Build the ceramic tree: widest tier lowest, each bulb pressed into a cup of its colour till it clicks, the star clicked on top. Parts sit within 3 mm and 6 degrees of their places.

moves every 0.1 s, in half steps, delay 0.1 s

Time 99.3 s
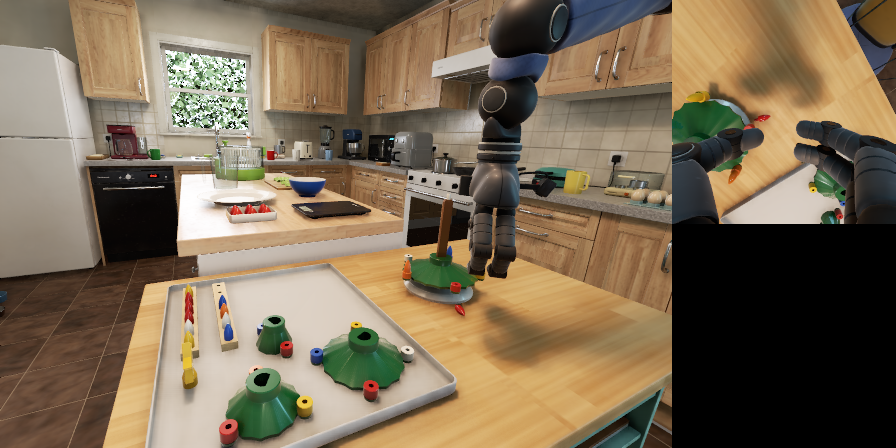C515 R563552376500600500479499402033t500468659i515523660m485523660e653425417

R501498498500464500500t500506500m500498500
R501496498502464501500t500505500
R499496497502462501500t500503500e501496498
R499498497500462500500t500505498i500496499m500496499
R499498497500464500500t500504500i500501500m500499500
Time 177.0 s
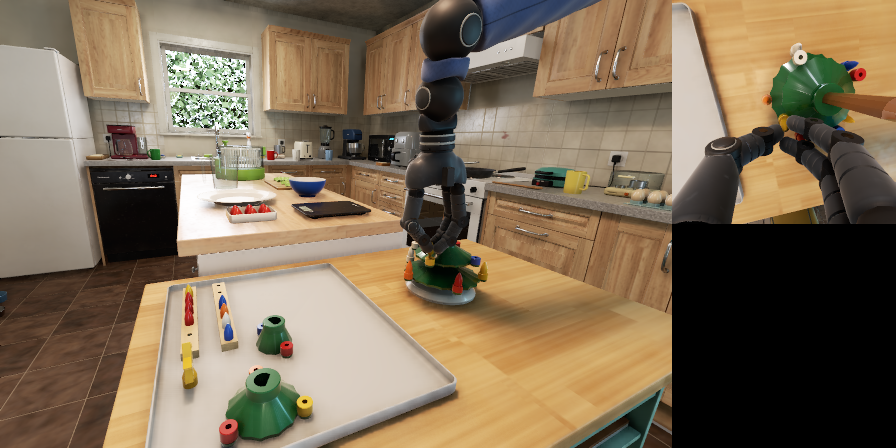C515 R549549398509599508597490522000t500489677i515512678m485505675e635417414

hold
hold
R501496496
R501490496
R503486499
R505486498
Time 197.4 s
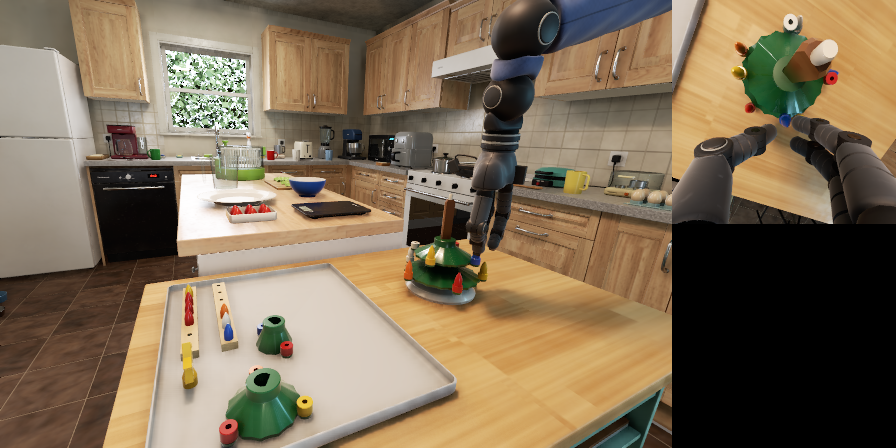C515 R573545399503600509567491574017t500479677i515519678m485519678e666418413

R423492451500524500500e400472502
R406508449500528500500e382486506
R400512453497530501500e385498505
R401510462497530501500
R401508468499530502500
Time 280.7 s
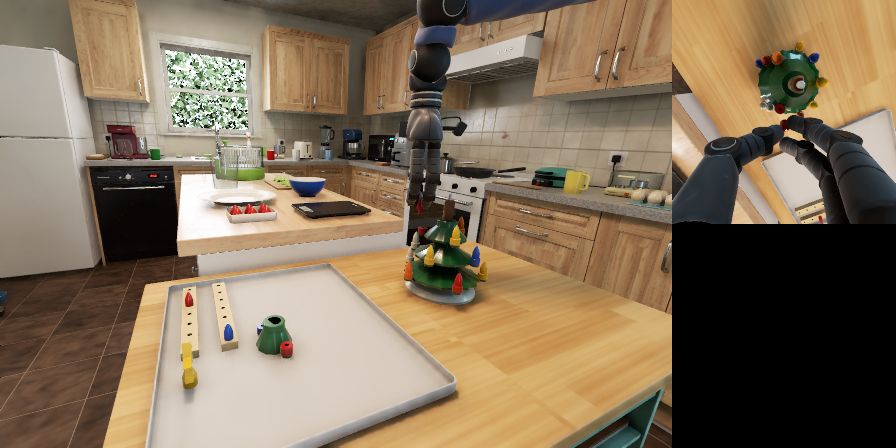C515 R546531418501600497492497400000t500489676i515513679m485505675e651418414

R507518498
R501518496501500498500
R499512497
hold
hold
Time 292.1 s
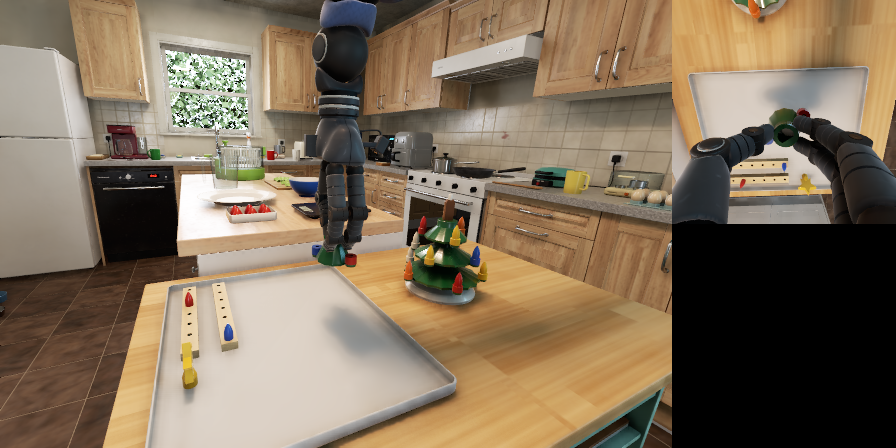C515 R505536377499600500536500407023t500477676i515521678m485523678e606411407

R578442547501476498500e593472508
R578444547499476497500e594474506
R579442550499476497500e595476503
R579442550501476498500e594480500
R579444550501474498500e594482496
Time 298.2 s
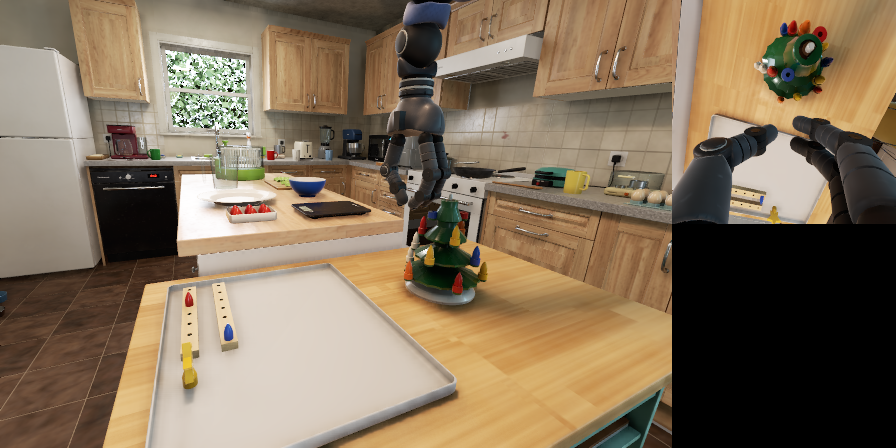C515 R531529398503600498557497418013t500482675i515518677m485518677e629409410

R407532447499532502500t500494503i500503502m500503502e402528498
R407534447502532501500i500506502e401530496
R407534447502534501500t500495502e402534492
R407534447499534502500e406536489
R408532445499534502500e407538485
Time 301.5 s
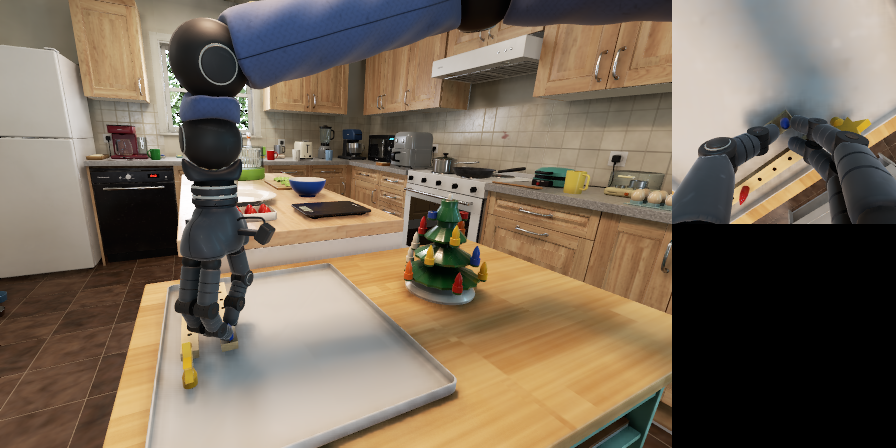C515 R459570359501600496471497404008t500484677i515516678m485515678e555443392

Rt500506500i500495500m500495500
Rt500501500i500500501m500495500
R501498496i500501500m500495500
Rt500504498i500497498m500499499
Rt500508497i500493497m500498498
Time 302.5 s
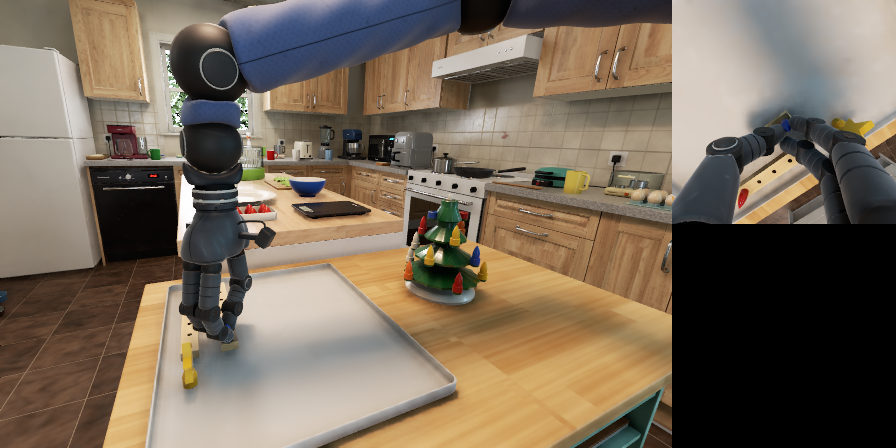C515 R459571359500600497471497404000t500490676i515515679m485505676e555444392

R499490497
R501480498
R501468498
R503458499
R507438503e511462498
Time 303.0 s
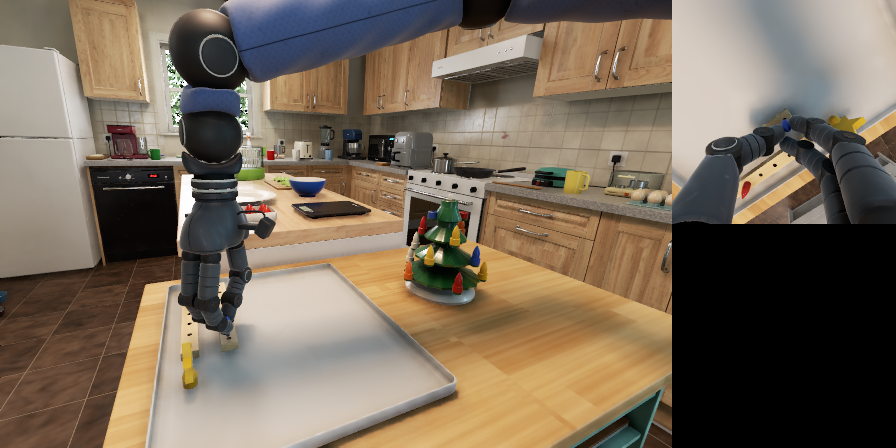C515 R459565359500600497471497404000t500490676i515515679m485505676e557440392

R518422509
R545426522
R571442538
R586456548498500499500e584470543
R589460552
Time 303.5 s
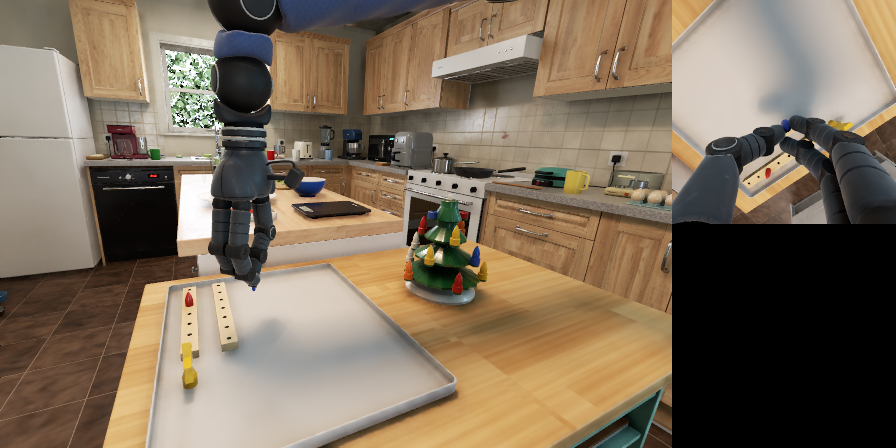C515 R473548367500600497471497404000t500490676i515515679m485505676e573428400

R588462549t500507497i500488495
R590464550
R590464550e595480532
R589462552e596480529
R589462552498500499500e598484525
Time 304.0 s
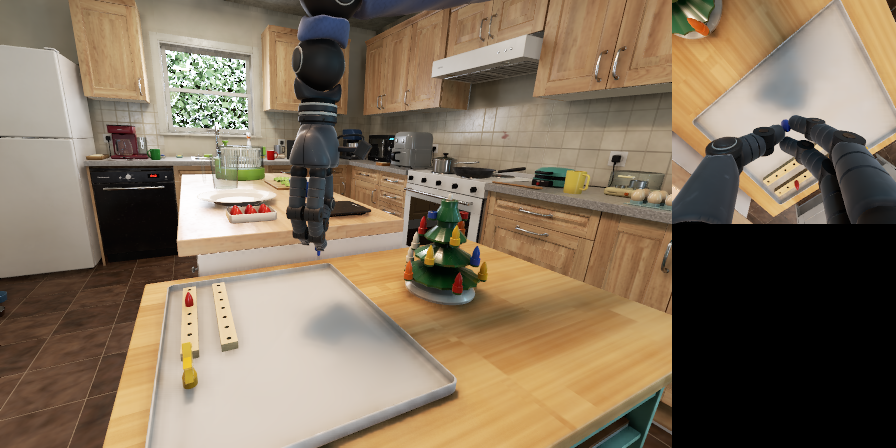C515 R497539382499600496471496404000t500490676i515515678m485505676e600422410

R589462552e598478519
R590462550e593456504
R588462549e590458501
R588462549e595476505
R590462550e597490505
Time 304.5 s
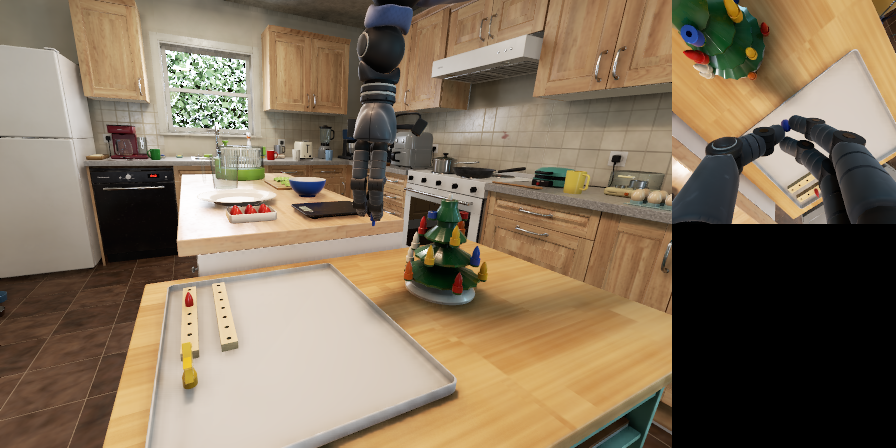C515 R522529396499600495471495404000t500490676i515515678m485505676e627413412

R592462551e597496503
R587462551e594500502
R584464548498500499500e589498498
R576468542
R559480531
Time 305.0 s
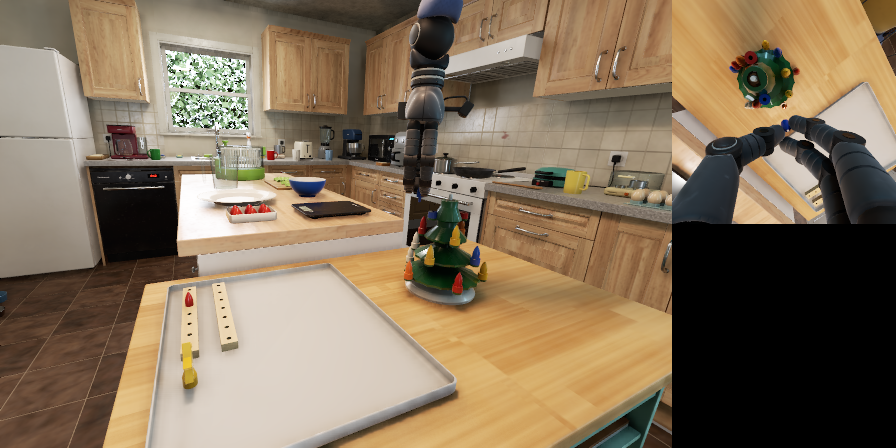C515 R545520410498600494471494405000t500490676i515515678m485505676e653412412

R540498520
R518512509
R504520501
R499518497
R500510496
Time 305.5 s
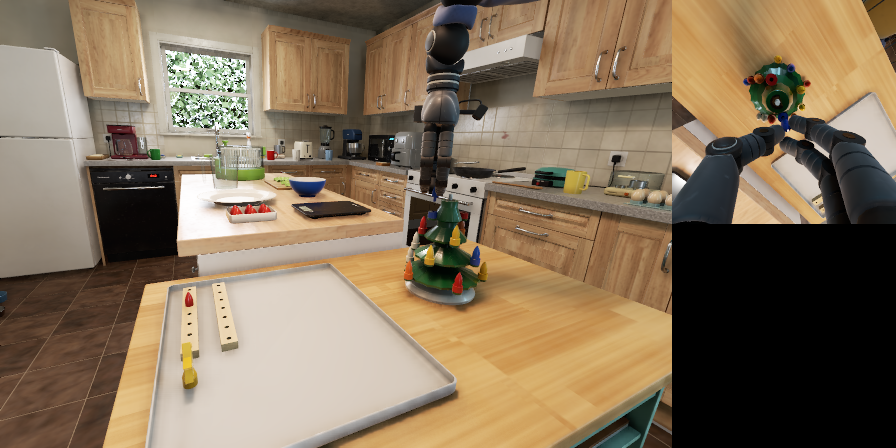C515 R550524414499600494471494405000t500490676i515515678m485505676e658415413

hold
hold
R499498497
Rt500507498i500487495
hold
hold
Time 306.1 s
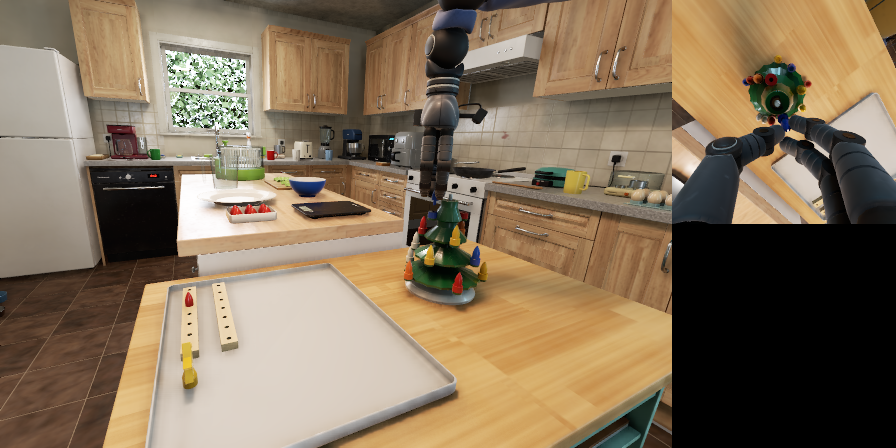C515 R550524413499600494471494405000t500490677i515515678m485505676e657415413

hold
R501502498498500499500
R500506500494500498500
R499508502492500499500
R497508501492500499500
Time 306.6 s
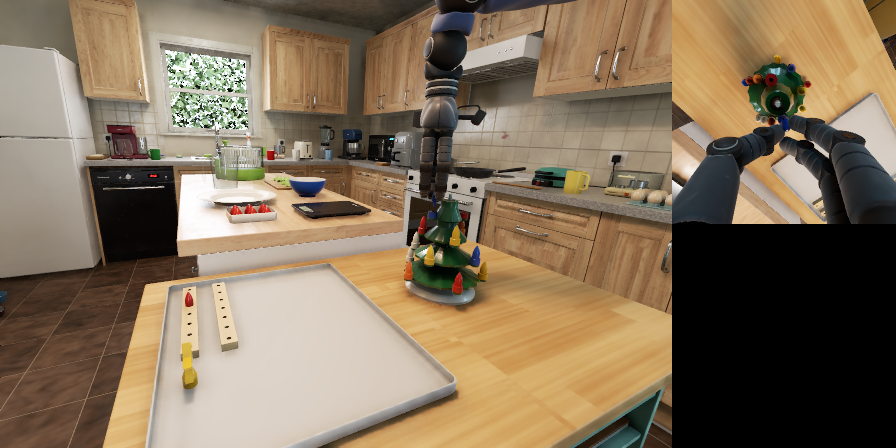C515 R550526414500600491471492405000t500490677i515515678m485505676e657417414

R497506501
R497506497
R500504496e497502501
R500502496e498500499
R501500498
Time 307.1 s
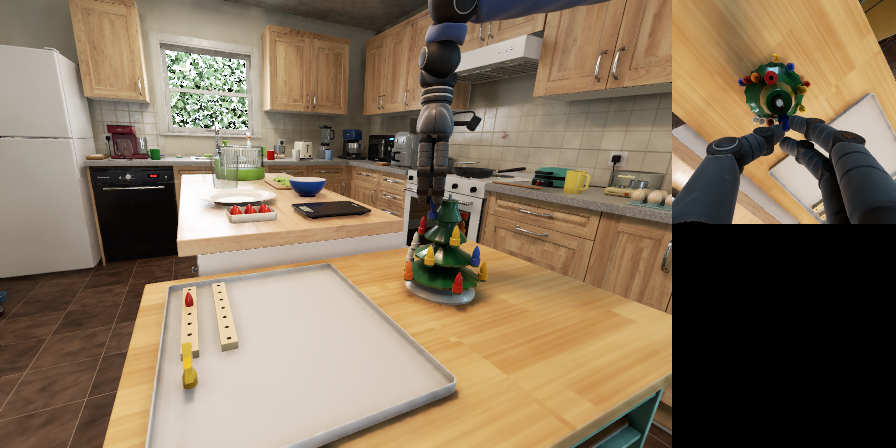C515 R550528414500599489471489405000t500490677i515515678m485505676e655417414

hold
hold
hold
hold
R501502496t500513494i500483493m500495498
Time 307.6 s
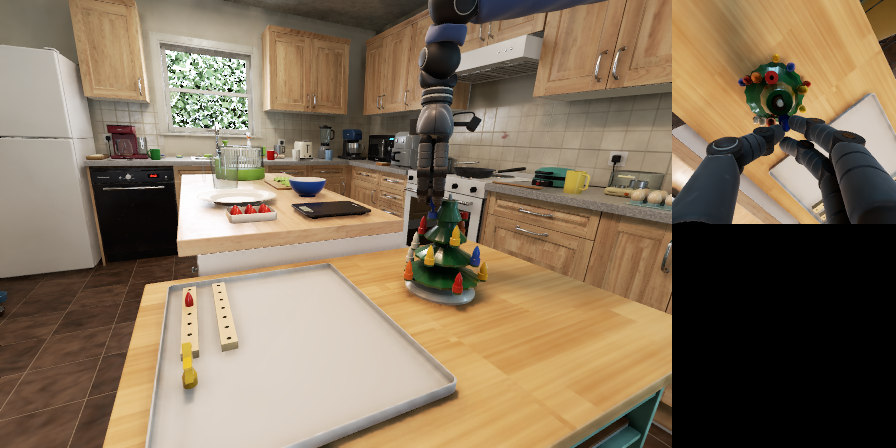C515 R550528414500599489471489405000t500490677i515514678m485505676e655417414

R503506497t500519490i500479490m500490495
R503510497i500478490
R503516497t500519491
R503522497m500492496
R503530497t500521489i500480493
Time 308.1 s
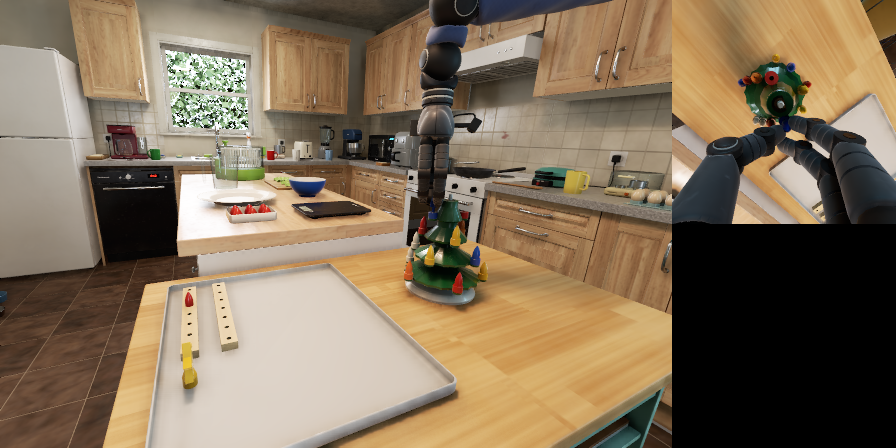C515 R550529415500599489471489405000t500491676i515515677m485502674e656418414

R504536495
R504538495
R504538495
Rt500514493i500484495m500494497
R502520494t500504498i500494497m500498499
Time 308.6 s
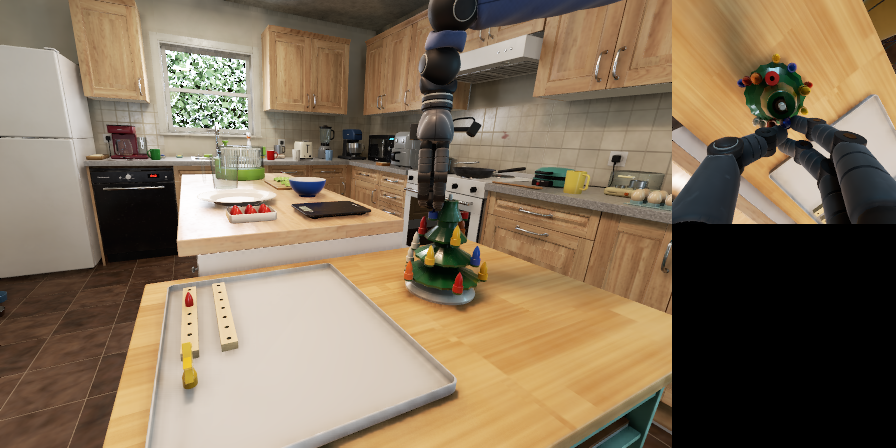C515 R550533415500599488471489405000t500494674i515516679m485503675e655420415

R504494495t500497501i500500499m500499500
R502486494t500496501i500504500m500501500
R500480496t500495500i500506500m500502499
Rt500490500i500508500m500511501
Rt500490501i500505501m500513503
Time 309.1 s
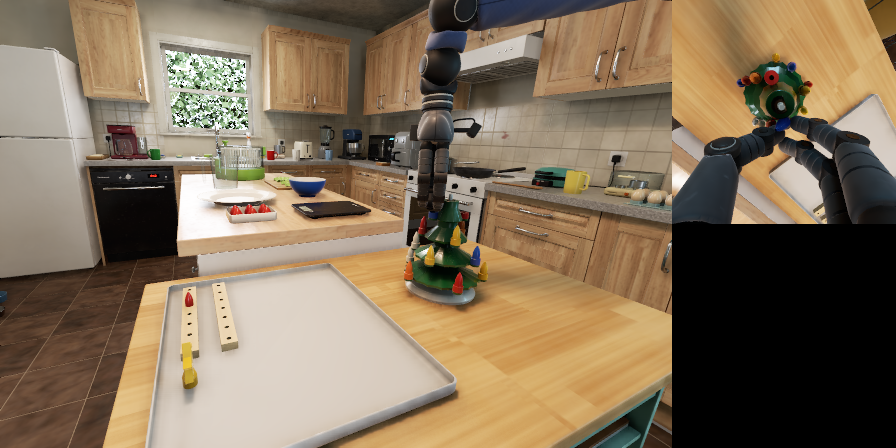C515 R550530414500599489471489405002t500488675i515519677m485506674e656419415

Ri500501501m500512503
Rt500496501i500498501m500507502
R501496496i500498500m500504501
R501496496
Rm500502501
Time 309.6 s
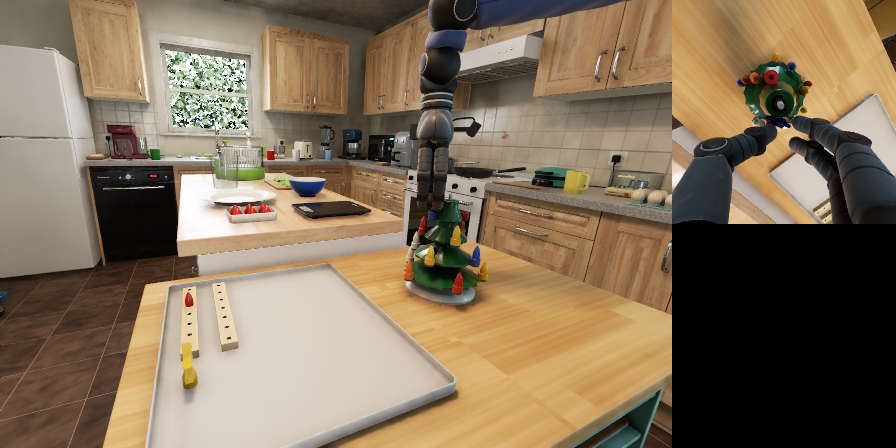C515 R550530414500599489471489405017t500480676i515520678m485518678e656419415

hold
hold
hold
hold
hold
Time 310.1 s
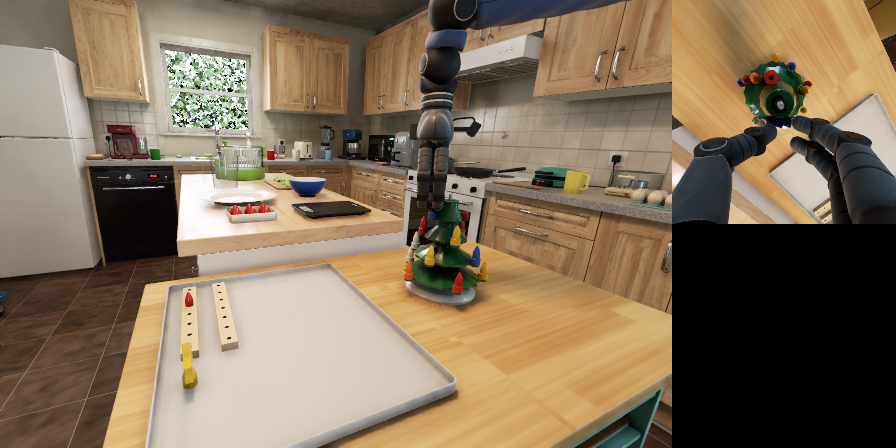C515 R550530414500599489471489405017t500480676i515520678m485519678e656419415

hold
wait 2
R500496496
R500496494
R498496493
R498496493
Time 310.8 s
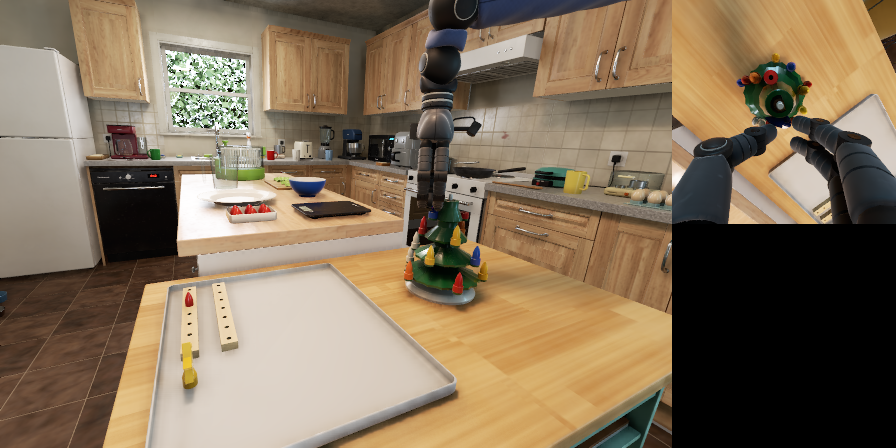C515 R550530414500599489471489405017t500479676i515520678m485519678e656419415

R497496490
R497496490
R498496493
R498496493
hold
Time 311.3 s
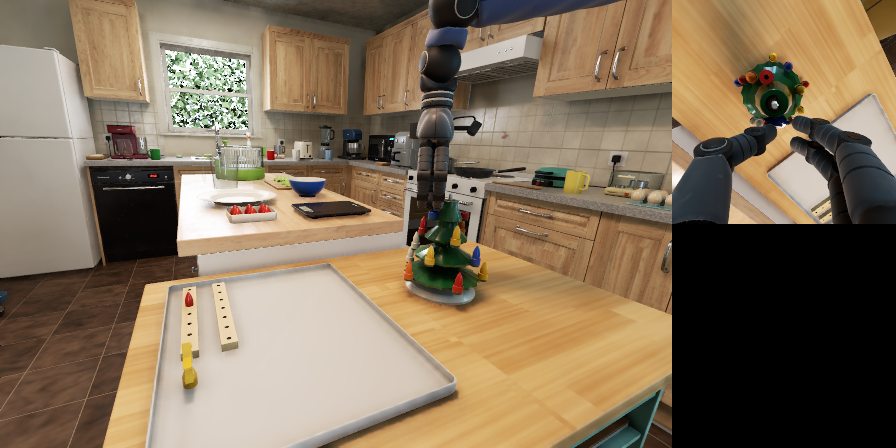C515 R550530413500599489471489405017t500479676i515520678m485519678e655419415

hold
hold
hold
hold
hold
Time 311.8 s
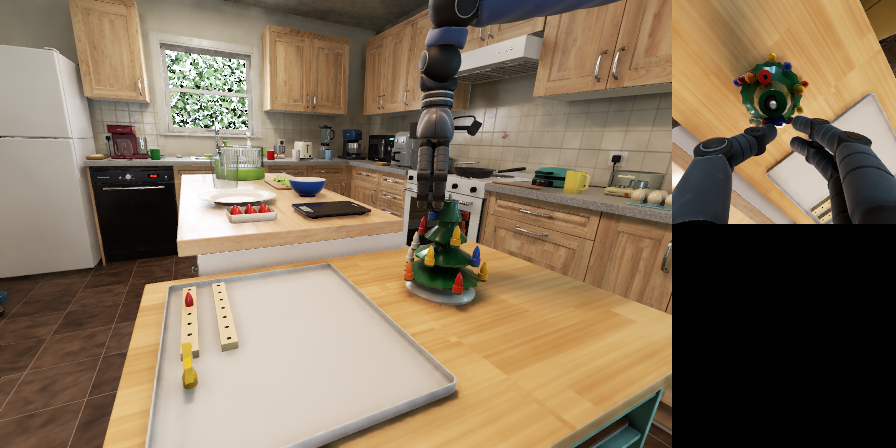C515 R550530412500599489471489405017t500479676i515520678m485519678e655419415

hold
R499496497
hold
R496494499e496494499
Rt500495500i500504500m500504500
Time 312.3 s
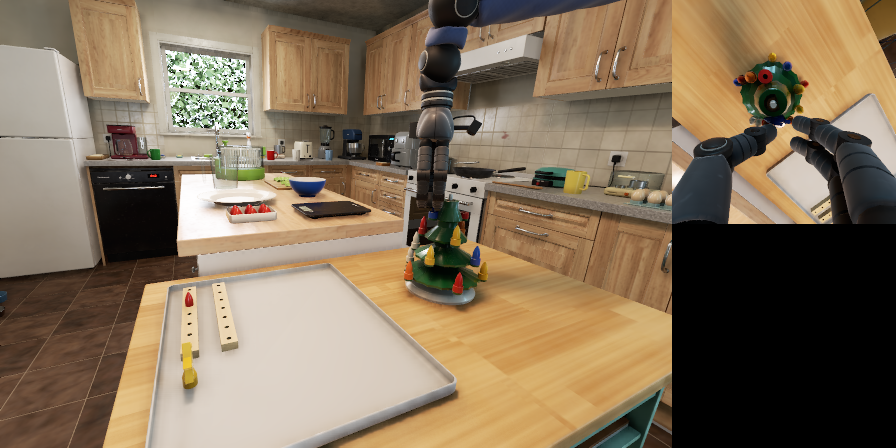C515 R549530412500599489471489405017t500479676i515520678m485519678e655418414

R497496497502502501500t500487500i500513500m500513500
R498500495502506501500t500487500i500513500m500513500
R498500495502508501500m500510500
R496500494502508501500t500496500
R496500494502508501500
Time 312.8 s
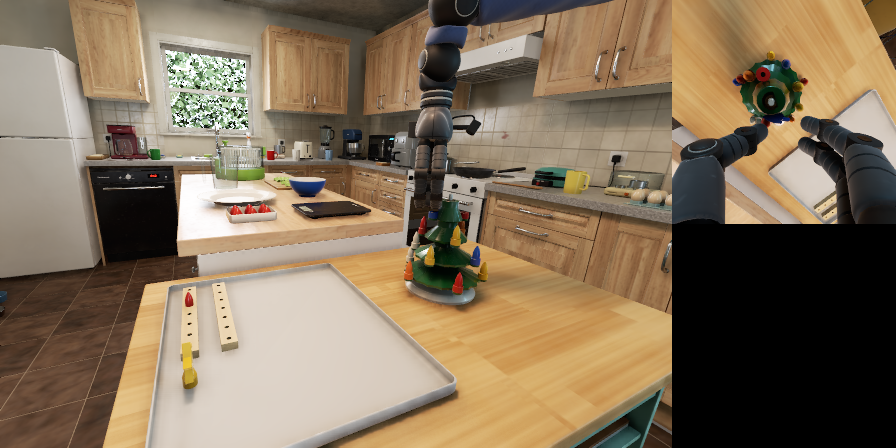C515 R549530412499599490467490406044t500466676i515532678m485532678e655418414

R497502497504510500500
R500502500504512500500
R504502501504512500500
R507502505504514500500
R507502505504514500500
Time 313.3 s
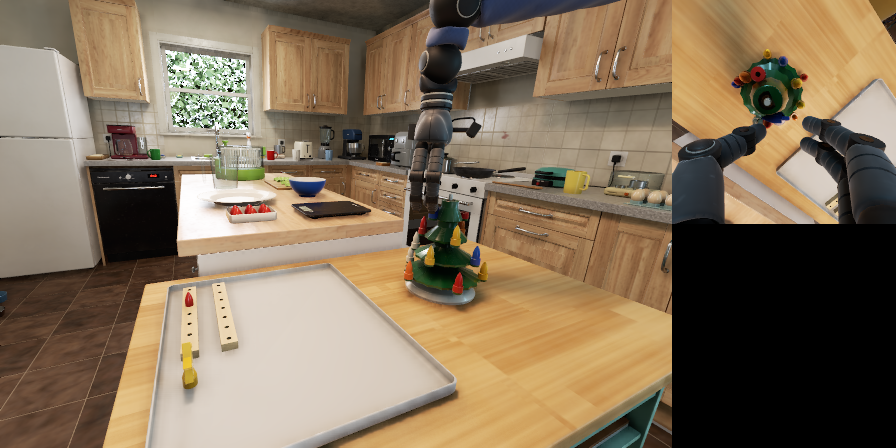C515 R549531413499600493457493410045t500465676i515533678m485533678e656419415

R507502505504514500500
R508500501504512500500
R507500498505512498500
R507498498505512498500
R507498498503510499500
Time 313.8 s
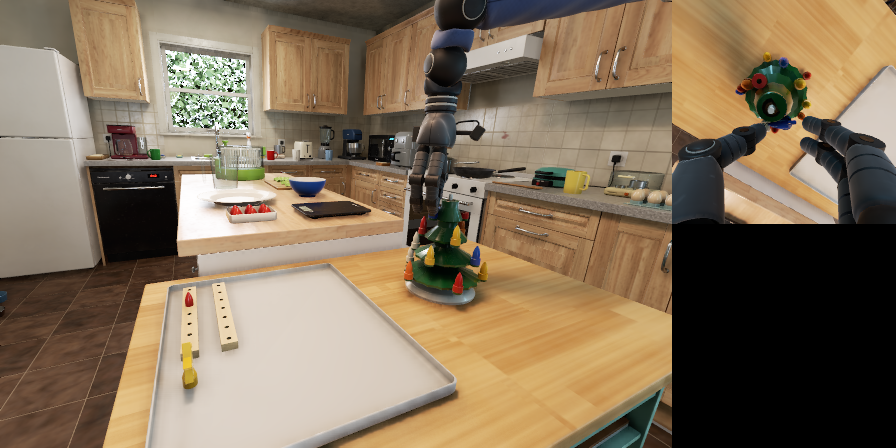C515 R551532415499600497446497416045t500465676i515533678m485533678e657420415

R508498497503508499500
hold
hold
hold
hold
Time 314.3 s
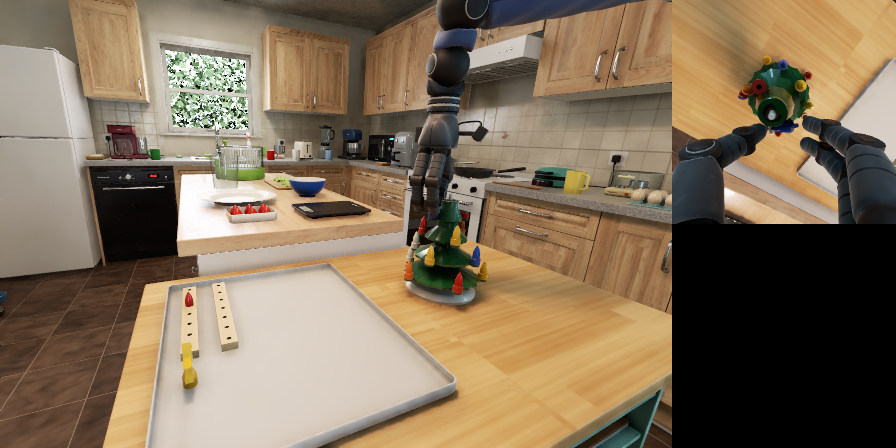C515 R552533415500600499442499418045t500465676i515533678m485533678e657420415

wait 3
Rt500505500i500495500m500494500
hold
R501498498t500505500i500495500
Rt500505500i500495500m500494500
Rt500505500i500495500m500494500
Rt500505500i500495500m500494500
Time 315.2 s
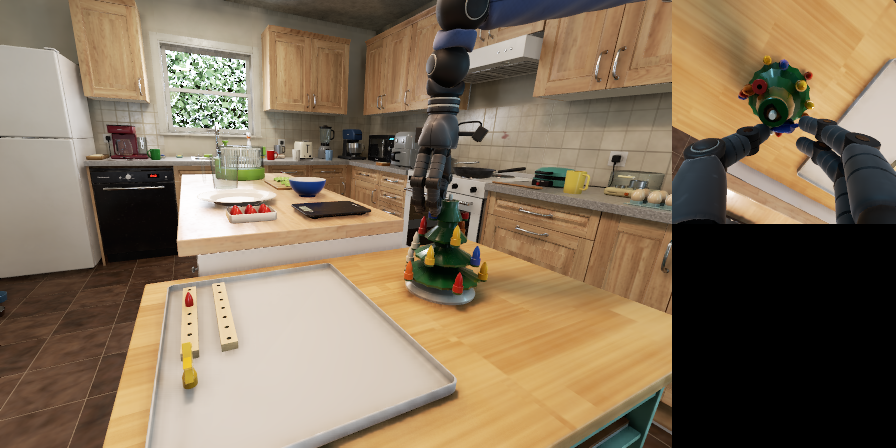C515 R552533415500600499442499418032t500472677i515527678m485526678e657420415

Rt500499500i500501500m500494500
Rm500494500
Rm500494500
Ri500499500m500494500
Rm500494500
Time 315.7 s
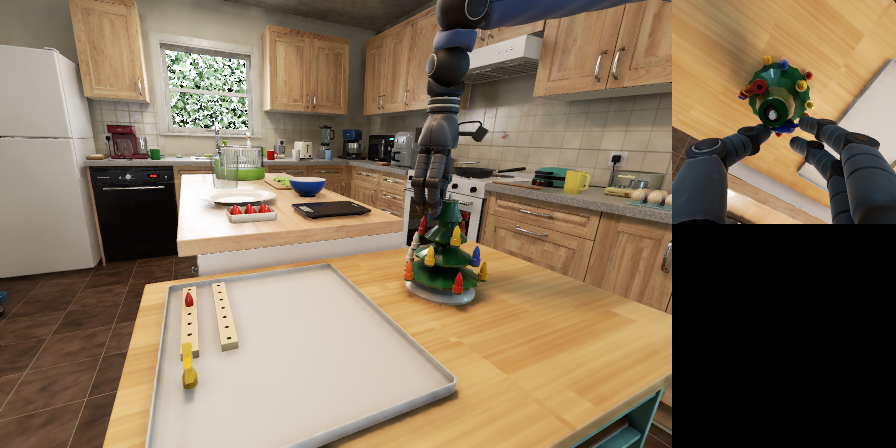C515 R552533415500600499442499418029t500471677i515528678m485517678e657420415

Rm500494500
Rm500494500
Rm500494500
Rt500503499i500497499m500498499
Rt500506498i500495498m500498498
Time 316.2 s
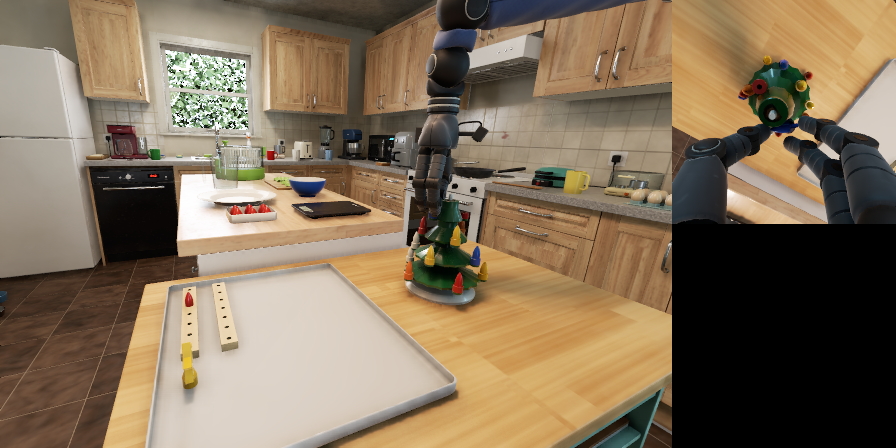C515 R552533415500600499442499418024t500471677i515527679m485509679e657420415

hold
Rt500505499i500495499m500499499
Ri500494499
hold
hold
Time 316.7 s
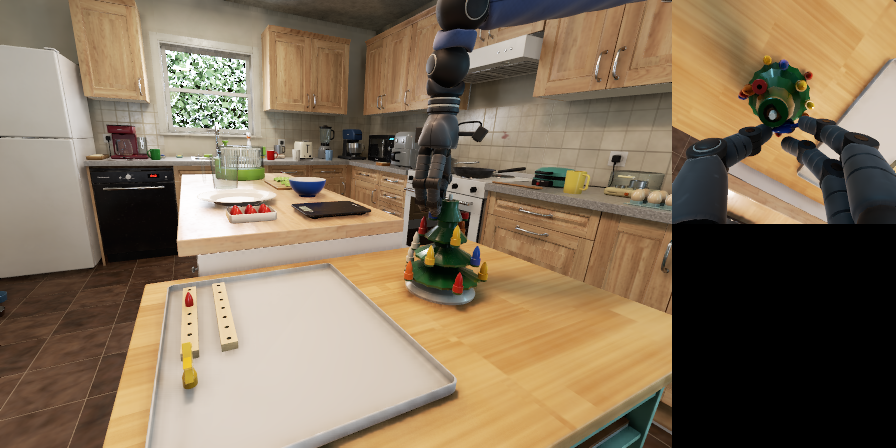C515 R552533415500600499442499418021t500473676i515527678m485507677e657420415

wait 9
R500490496
R497484497
R493482497500498500500e497490497
R486482497500496500500
R470482495502492501500
R450486491503486499500
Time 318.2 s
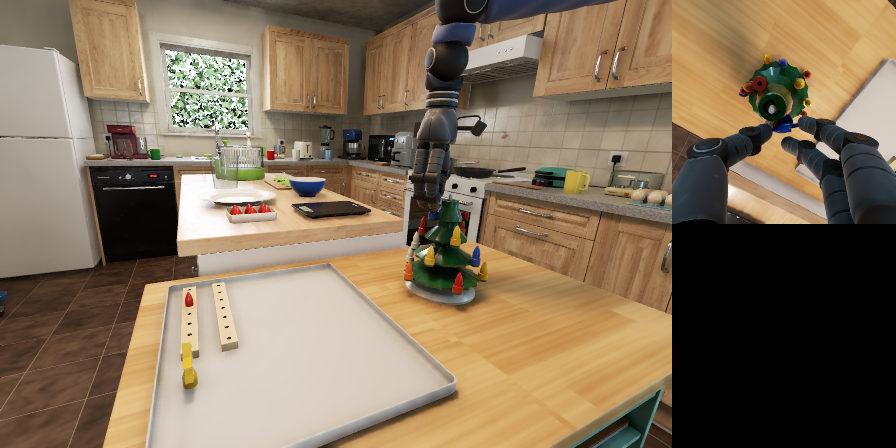C515 R550529415499600499444499417021t500473676i515527678m485507677e654417414

R437498480503478499500
R431512467503472499500e426494502
R429524457500466500500e421498499
R425532450500464500500e416504500
R423538444500462500500e415510499
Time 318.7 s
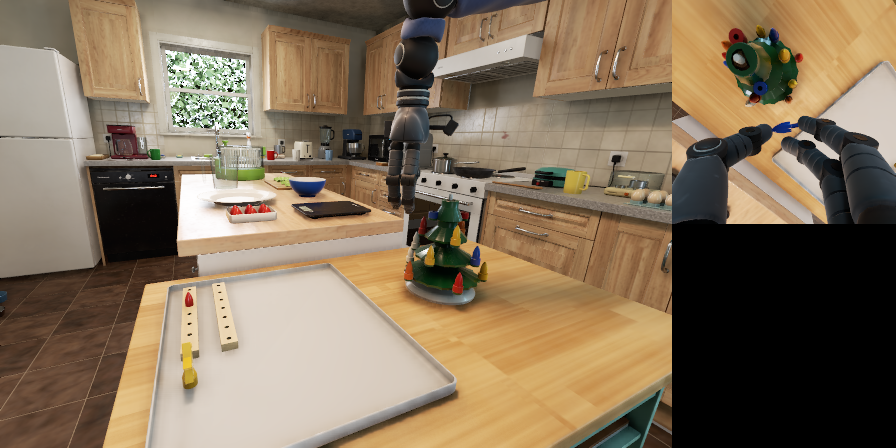C515 R532532407501600500466500406021t500473676i515527678m485507677e632415413

R420538445499462502500e413514496
R421540444499462502500e412516494
R422536446501462503500e414516490
R423536444501462503500e413518488
R423538444499462502500e410522484
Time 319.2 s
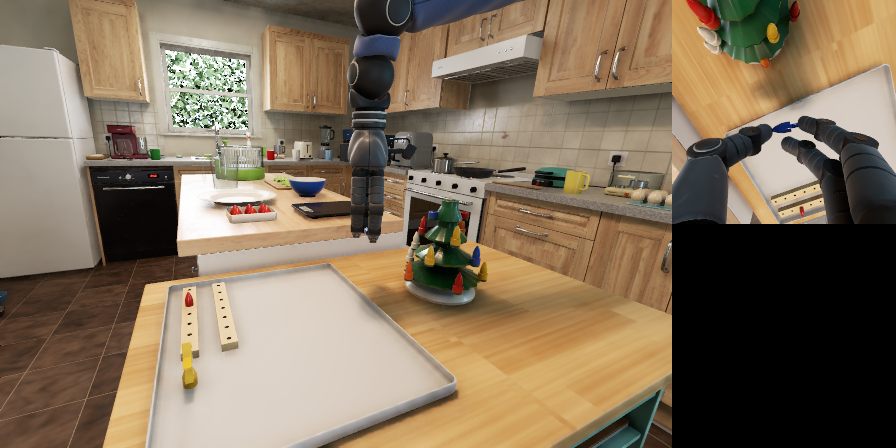C515 R510544393501600500502500400021t500473676i515527678m485507677e607417410

R422538446499462502500e409522480
R422538446499462502500e411522476
R423538444499462502500e411526474
R426538448501464503500e417524472
R439538457501470503500
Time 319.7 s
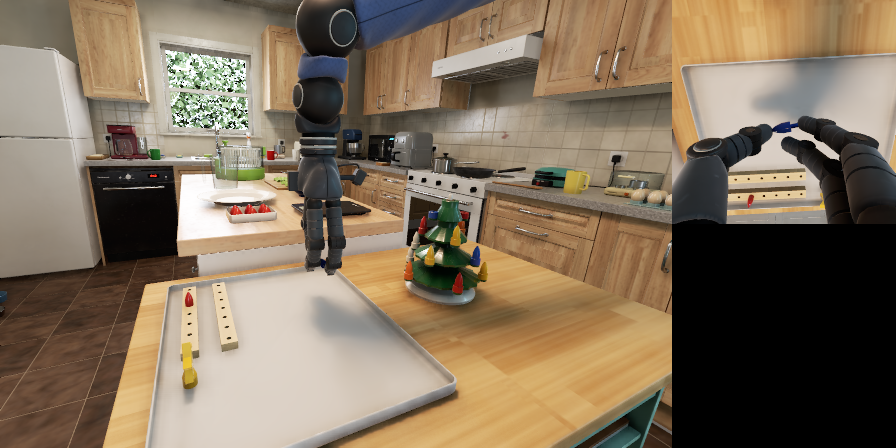C515 R489555379501600500537499407021t500473676i515527678m485507677e582422403

R452534469499478502500
R469534480500486500500
R480536486502492501500
R484538492501496503500
R490540494
